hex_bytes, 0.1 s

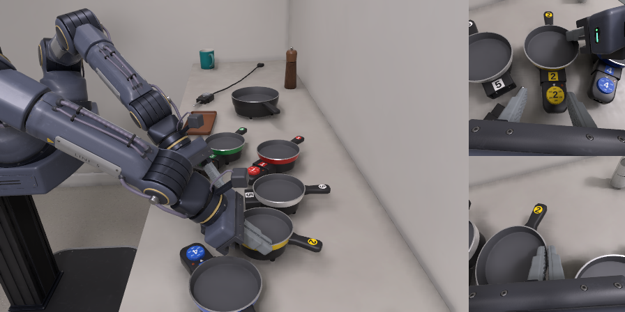R 38 457 505, 70 71 7, -2 11 -99, 4. L -61 437 635, 56 74 -37, -57 1 -82, 60. Camera 1335, -2 47 88, 100 4 0

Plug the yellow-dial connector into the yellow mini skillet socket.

84C81F84681880C832FF17BA74A7927587FD8B3688
